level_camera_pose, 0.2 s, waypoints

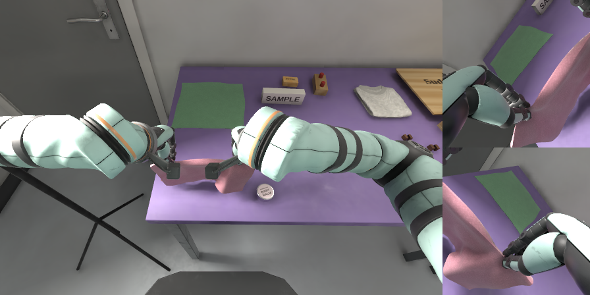R 38 373 245, -1 100 0, -12 0 99, 0, tips 12 32 105, 18 42 105, 3 43 106. L -113 373 246, 0 100 0, -16 0 -99, 0, tips 13 -32 105, 19 -41 105, 7 -41 105. Base. Head 0 45. Camera 517, 0 81 59, 100 0 0
R510593311499600500488500599000t500500500i500500500m500500500 L472593312500600500484500401000t500500500i500500500m500500500 B500500500 E500500

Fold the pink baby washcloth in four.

Rt504529485i497482490m502490494 L472593311500600500484500401000t503471486i496520489m497509495
